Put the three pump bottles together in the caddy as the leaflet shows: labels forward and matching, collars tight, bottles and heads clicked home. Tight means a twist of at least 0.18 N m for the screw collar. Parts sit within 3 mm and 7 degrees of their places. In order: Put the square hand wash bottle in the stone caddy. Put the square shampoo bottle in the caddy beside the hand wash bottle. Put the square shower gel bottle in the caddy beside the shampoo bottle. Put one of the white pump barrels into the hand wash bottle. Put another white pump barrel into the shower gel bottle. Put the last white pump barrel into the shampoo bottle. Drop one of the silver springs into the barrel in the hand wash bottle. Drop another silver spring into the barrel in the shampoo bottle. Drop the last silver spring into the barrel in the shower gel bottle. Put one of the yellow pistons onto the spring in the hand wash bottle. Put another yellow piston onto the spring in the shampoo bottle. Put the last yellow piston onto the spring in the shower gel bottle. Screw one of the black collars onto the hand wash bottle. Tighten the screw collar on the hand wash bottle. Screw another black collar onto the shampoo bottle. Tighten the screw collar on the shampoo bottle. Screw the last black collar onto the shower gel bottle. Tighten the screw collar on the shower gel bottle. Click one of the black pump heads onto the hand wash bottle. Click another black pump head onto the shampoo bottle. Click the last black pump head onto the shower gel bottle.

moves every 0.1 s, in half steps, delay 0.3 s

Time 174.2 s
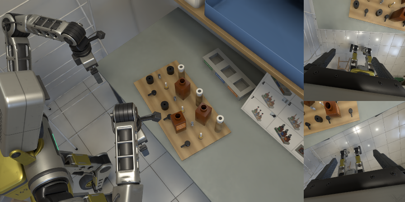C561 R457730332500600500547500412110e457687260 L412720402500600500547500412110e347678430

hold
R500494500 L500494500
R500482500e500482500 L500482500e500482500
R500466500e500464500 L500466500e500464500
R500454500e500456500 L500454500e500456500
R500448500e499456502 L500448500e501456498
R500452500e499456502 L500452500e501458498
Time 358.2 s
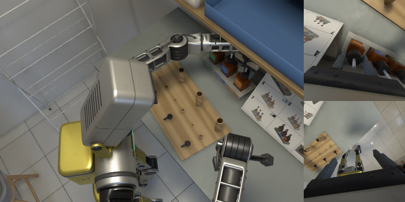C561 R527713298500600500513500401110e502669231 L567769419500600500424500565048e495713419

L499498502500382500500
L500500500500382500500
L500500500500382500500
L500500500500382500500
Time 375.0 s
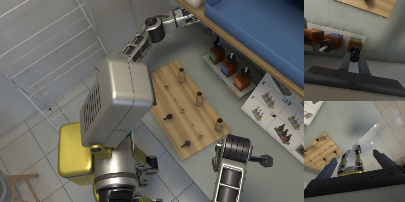C561 R527713298500600500513500401110e502669231 L542759459501600500449501586023e472710440

hold
L502502501500500500500
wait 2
L500502500
L500500500
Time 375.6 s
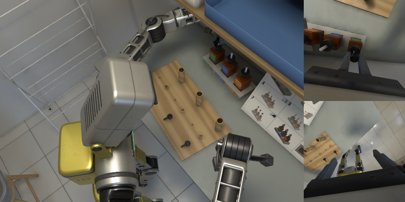C561 R527713298500600500513500401110e502669231 L542759459501600500449501586023e472709440

hold
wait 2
L502500501500500500514
hold
hold
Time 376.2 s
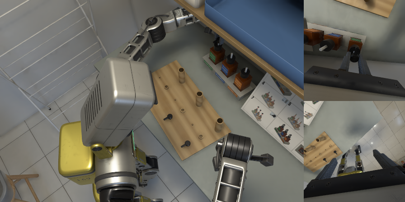C561 R527713298500600500513500401110e502669231 L542759459501600500449501586023e472709440

hold
hold
hold
L497488501501500503500
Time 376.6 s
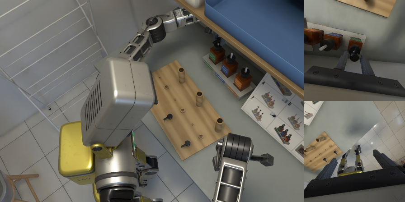C561 R527713298500600500513500401110e502669231 L543759459501600500449501586037e473709440

L492476498
L483478490500498500500
L467488481500494500500
L449498464500494500500
L440506443500494500503
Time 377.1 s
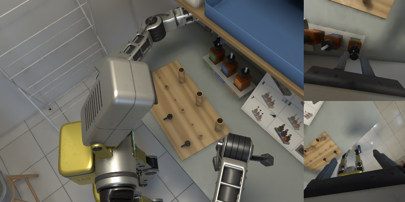C561 R527713298500600500513500401110e502669231 L542756459500600500449500586037e472708440

L438516419499496502500
L442522399
L450528385499502502500
L456532379499504502503
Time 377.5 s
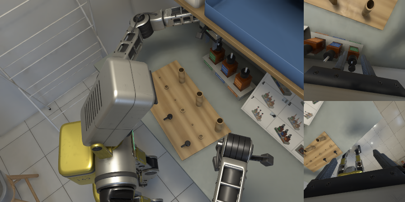C561 R527713298500600500513500401110e502669231 L530756449500600501445499583040e460709446

L461534377e500504500
L463536378497504501500
L464536376
L462538375
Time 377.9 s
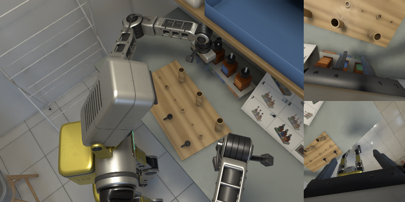C561 R527713298500600500513500401110e502669231 L519762424500600501446499584043e452711449

L464538376500502500500
L465538379500504500500
L467542380e572528462
L468544381e579532450
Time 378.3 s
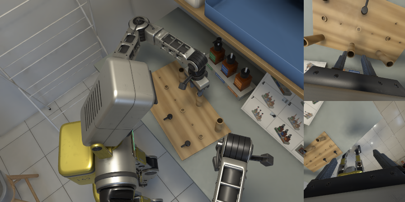C561 R527713298500600500513500401110e502669231 L511770397500600501447499585043e457714447

L470546382500504500500e580542439
L473548386e575552428
L478546400498502499500
L482544421498502499500
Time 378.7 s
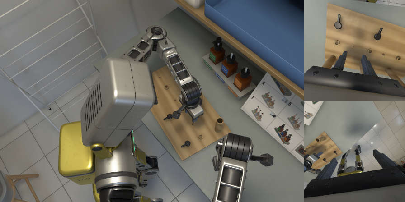C561 R527713298500600500513500401110e502669231 L504779371500600501449499586043e473721439

L487538449
L493530471
L500516488
L499506497
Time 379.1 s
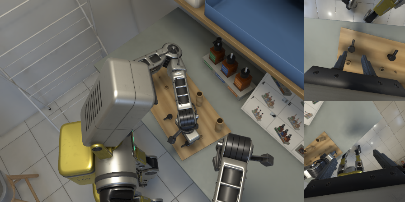C561 R527713298500600500513500401110e502669231 L499789351500600501451499587043e486731423

hold
hold
hold
hold
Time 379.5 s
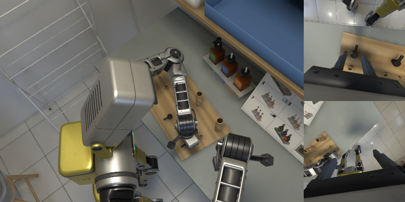C561 R527713298500600500513500401110e502669231 L499792349500600501451500587043e488734420

hold
L503512502500502500500
L505526503
L503530504
L501526503
L500516500
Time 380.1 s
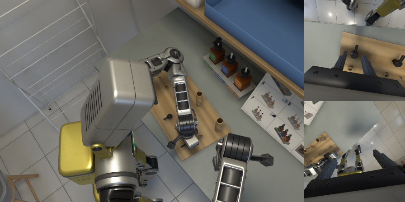C561 R527713298500600500513500401110e502669231 L499794349500600500452500588043e487735420

L500506500
hold
L500500500500500500460
L500500500500500500460
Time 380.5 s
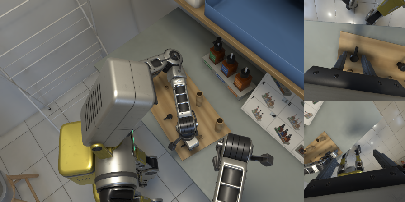C561 R527713298500600500513500401110e502669231 L499799349500600500452500588043e486737420

L500500500500500500474
hold
hold
hold
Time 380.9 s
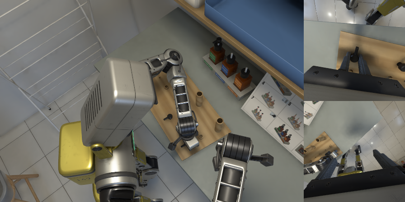C561 R527713298500600500513500401110e502669231 L499799349500600501452500588023e486737420

L502484501
L504472505
L514470520497500501500
L527474538496498500500
L540470559495498497500
L551462572493498496500
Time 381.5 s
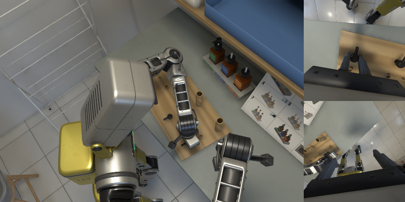C561 R527713298500600500513500401110e502669231 L500795350500600500452500588023e487735420

L559454583491498495500
L564450591490498494500
L565448592488498493500
L564448594488498493500
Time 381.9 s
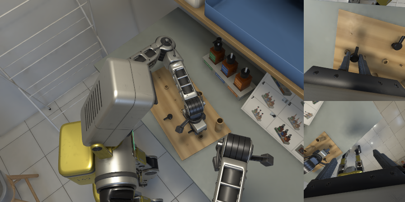C561 R527713298500600500513500401110e502669231 L510787364502600495451505587023e480729431

L562450594488498493500
L561450596488498493500
L559452600488498493500
L555456602491500492500
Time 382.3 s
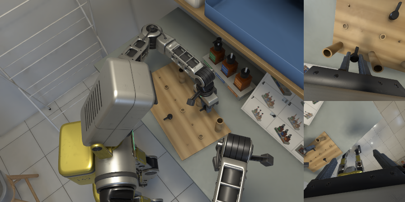C561 R527713298500600500513500401110e502669231 L524776384507599486450516585023e469720441

L552458603491500492500
L551458605489498491500e498480503
L549460604489498491500e510482499
L547460600491498492500
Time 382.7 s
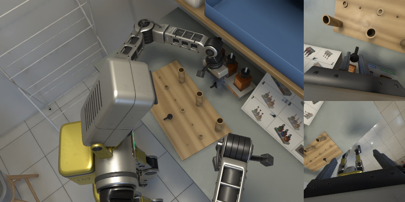C561 R527713298500600500513500401110e502669231 L536766406512597477450526583023e462716445

L540464587492500493500
L535470572492500493500
L526480551496500495500
L517486530497500496500
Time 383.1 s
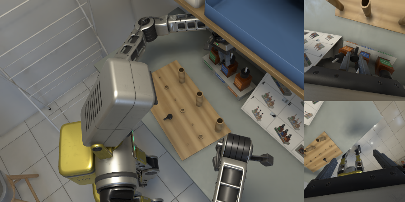C561 R527713298500600500513500401110e502670231 L547757429518593469451536579023e464713444

L508494514
hold
hold
hold
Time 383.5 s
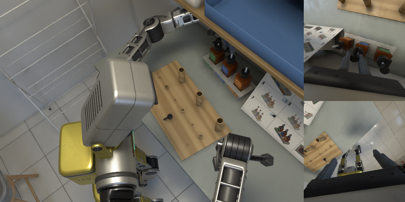C561 R527713298500600500513500401110e502669231 L552752439521591465453541578023e470712441

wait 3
L508506507500498500500
L513512510
L510514506
L503512502
L500508500
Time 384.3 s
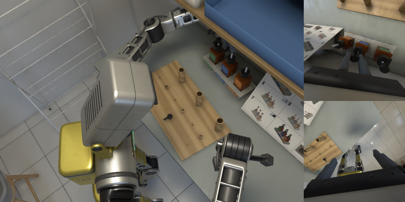C561 R527713298500600500513500401110e502669231 L552753439521592466452540578023e471712441

L500504500
L502502497
L503502495
L504502493
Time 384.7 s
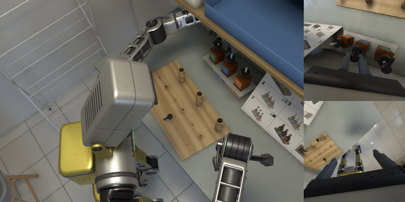C561 R527713298500600500513500401110e502669231 L554755440522592466452540578023e473712440

L503502495502500501500
L502504497514500508500
L501504498525500516500
L500504500530500519500
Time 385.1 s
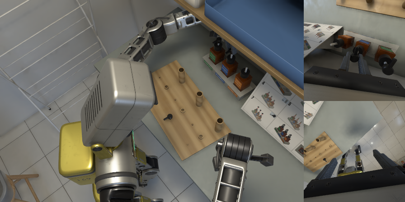C561 R527713298500600500513500401110e502669231 L554756439522592466452540578023e473713440

L499506502532500520500
L499506502532500520500
L500506500529500518500
L502504501519500511500
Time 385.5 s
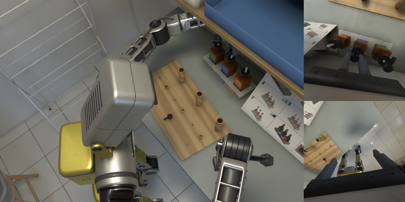C561 R527713298500600500513500401110e502669231 L555756439512597481449523583023e477711437

hold
L499504502
hold
hold
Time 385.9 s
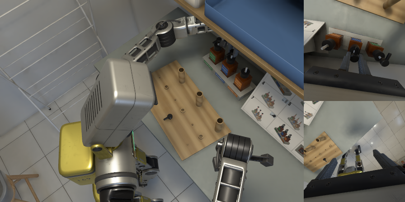C561 R527713298500600500513500401110e502669231 L555757439500600501447500585023e483708433

L500506500
L500510500
L500514500
L500518500
L499518502
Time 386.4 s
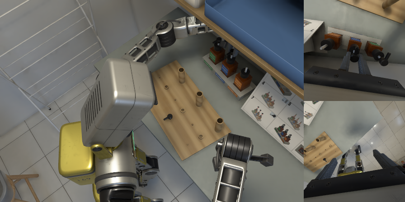C561 R527713298500600500513500401110e502669231 L555757439500600501447499585023e483708433

L499520502
L499524502
L499528502
L499526502
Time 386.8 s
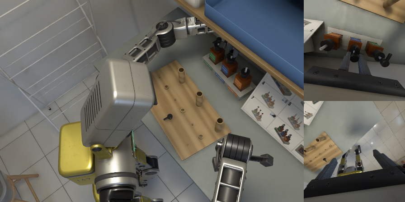C561 R527713298500600500513500401110e502669231 L555758439501600501447499585023e483709433

L499528502
L499530502
hold
hold
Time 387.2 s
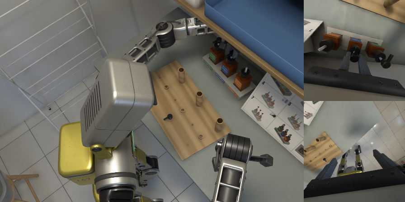C561 R527713298500600500513500401110e502669231 L555759439501600501447499585023e482710433

L499516502
L499504502498500503514e503490499
L500502500e498492499
L500502500
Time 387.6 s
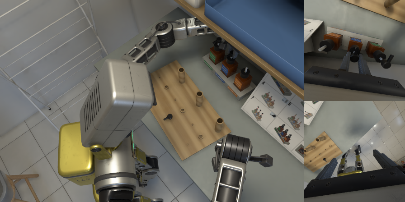C561 R527713297500600500513500401110e502669231 L555759439501600501447499585023e482710433

hold
hold
hold
L501482498
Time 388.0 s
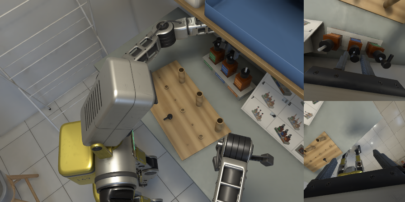C561 R527713298500600500513500401110e502669231 L555759439500600501447499585037e483709433

L497468498500502500500
L483474490500506500500
L468488480499512502500
L446498465498516503500
L427504450498516503503
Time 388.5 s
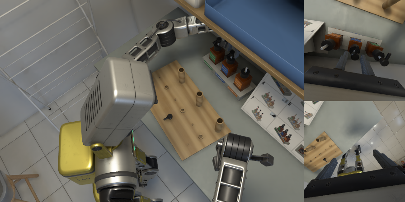C561 R527713298500600500513500401110e502669231 L554756438500600501448499585037e483707433

L412512432499514502500
L403518420499510502500
L402528413498506503500e440504528
L406538410496504507504
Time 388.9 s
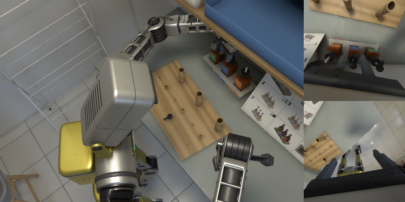C561 R527713298500600500513500401110e502669231 L543754431499600500457499590040e473708440

L412550407494502510500
L417560407494500510500
L419568415495498509500
L416574425496496507500
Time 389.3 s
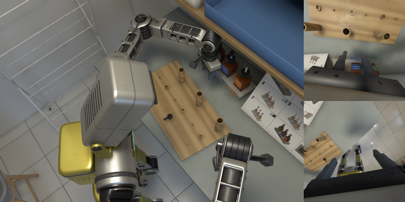C561 R527713298500600500513500401110e502669231 L523760413497600500463499593044e460710446

L410576436498492499500
L406572447501488494500
L412560460503488490500
L427548470503490490500
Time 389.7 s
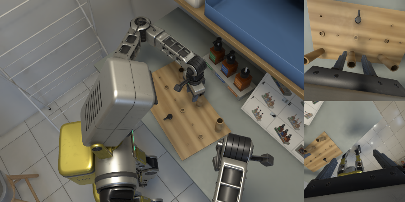C561 R527713298500600500513500401110e502669231 L504775394491600497462499592044e458715447

L447534479502492492500
L466522488503494495500e495506502
L483512493
hold
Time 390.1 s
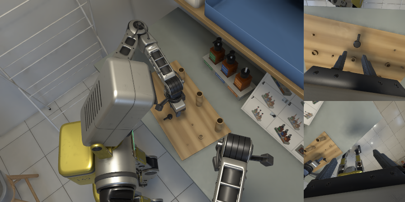C561 R527713298500600500513500401110e502669231 L486788385498600499454500589044e452720448

hold
hold
hold
hold
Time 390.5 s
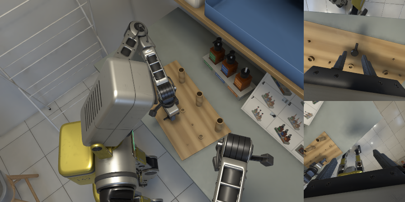C561 R527713298500600500513500401110e502669231 L481791383500600500452500588044e452721447

hold
L497516501
L497532501
L498536499
L500530500
L500518500
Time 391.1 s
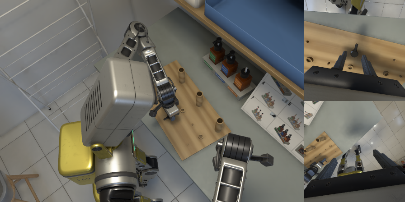C561 R527713298500600500513500401110e502669231 L481793383500600500452500588044e451722447

hold
hold
L498500499501500498460
L500500500501500498460
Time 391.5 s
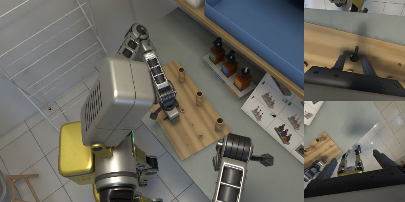C561 R527713298500600500513500401110e502669231 L481799383500600500452500588044e452724447

L500500500500500500476
hold
hold
hold
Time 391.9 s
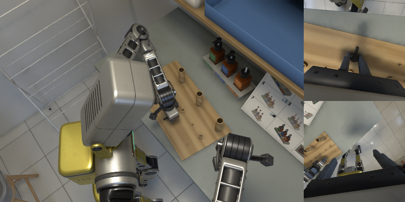C561 R527713298500600500513500401110e502669231 L481799383500600500452500588023e452724447

L502486501
L507472499
L527474497497500501500
L554482494496500503500
L583480492495498502500
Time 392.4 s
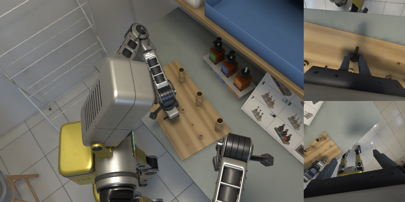C561 R527713298500600500513500401110e502669231 L481797383500600500452500588023e452724447

L605474493493496501500
L620468494491496500500
L626464497489496499500e560486474
L620456510489498496500e545482482
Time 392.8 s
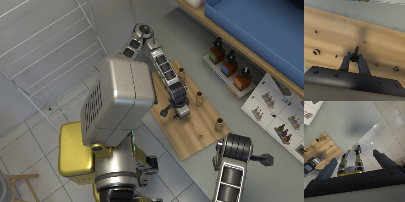C561 R527713298500600500513500401110e502669231 L495792382499600497451502587023e458723445

L613448524486498492500
L598440546485498487500
L586434567485498482500
L584434579486498485500
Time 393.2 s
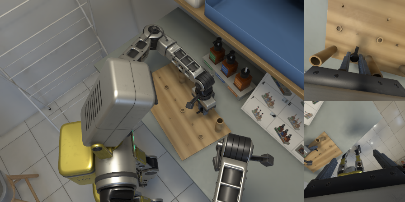C561 R527713298500600500513500401110e502669231 L522783383501599489449510585023e470721440

L586438580486498488500
L589440578486498488500
L586442576486498488500
L576446568490498490500
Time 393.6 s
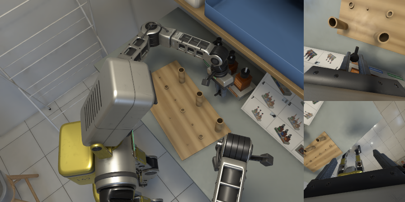C561 R527713298500600500513500401110e502669231 L541769398511597477450525583023e469717441

L562454558492498491500e538480478
L545466542494500494500e528480479
L528478527496500495500
L514490512
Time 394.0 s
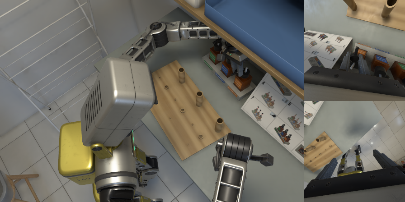C561 R527713298500600500513500401110e502669231 L559756413519593468451538579023e476714438

hold
hold
hold
hold
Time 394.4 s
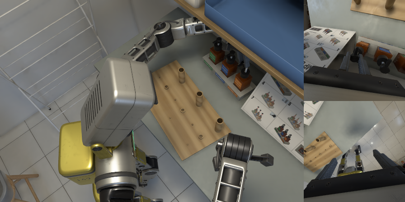C561 R527713298500600500513500401110e502669231 L564752418522591465452541578023e481711434

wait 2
L509508505
L515514511500498500500
L512514507
L505512503
L500508500
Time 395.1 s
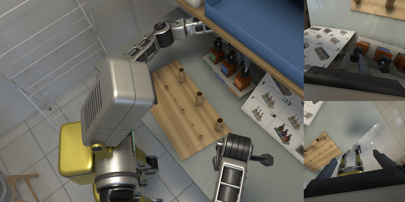C561 R527713298500600500513500401110e502669231 L565753419522591465452541578023e481711434

L501504498
L502502497
L503502495
L503502495
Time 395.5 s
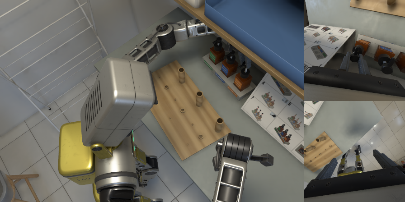C561 R527713298500600500513500401110e502669231 L566755420522591465452541577023e483712433

L503502495503500502500
L502504497514500508500
L500504500525500516500
L500506500530500519500
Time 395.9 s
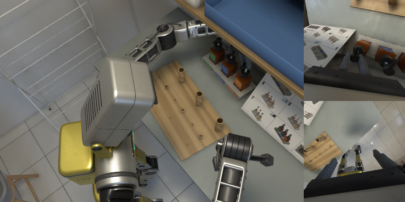C561 R527713298500600500513500401110e502669231 L567756419522591466452541577023e483713432

L500506500532500520500
L500506500532500520500
L499506502529500518500
L499506502519500511500
